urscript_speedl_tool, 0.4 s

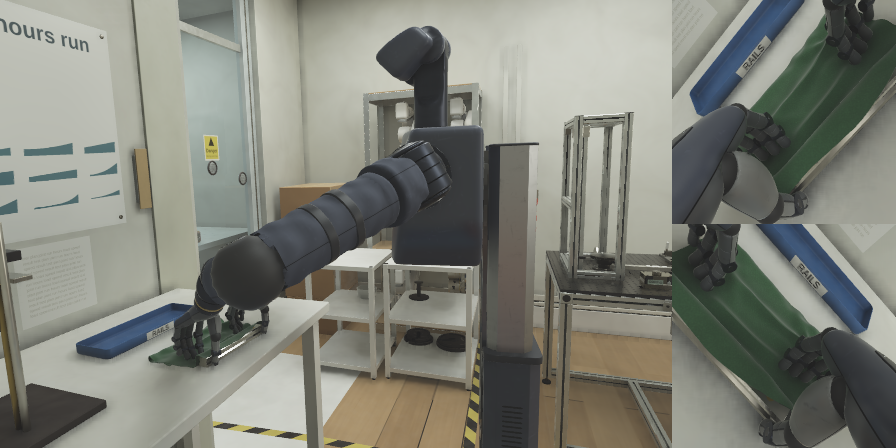R -231 406 1048, 2 100 -1, -99 2 16, 56, tips 15 11 124, 21 82 125, 4 82 125, -12 83 122, -28 84 110. L -297 406 903, 2 100 -1, 75 -2 -66, 50, tips 15 -14 125, 21 -79 125, 4 -79 125, -12 -79 122, -28 -82 109. Base. Camera 421, -1 14 99, 100 4 0

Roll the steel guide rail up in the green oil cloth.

speedl(in_tool([-0.001, -0.002, 0.001, 0.00, 0.00, 0.00]), a=5) # right
rq_move(127) # right
set_thumb([0.000, 0.004, 0.001]) # right
set_index([0.001, -0.014, 0.001]) # right
set_middle([0.000, -0.014, 0.000]) # right
set_ring([0.000, -0.015, -0.002]) # right
set_little([0.000, -0.011, 0.000]) # right
speedl(in_tool([0.000, 0.000, 0.000, 0.00, 0.00, 0.00]), a=5) # left
rq_move(141) # left
set_thumb([0.000, -0.002, -0.003]) # left
set_index([0.000, 0.014, 0.000]) # left
set_middle([0.000, 0.010, 0.000]) # left
set_ring([0.000, 0.013, 0.000]) # left
set_little([0.000, 0.016, 0.000]) # left
set_base([0.000, 0.000, 0.000])
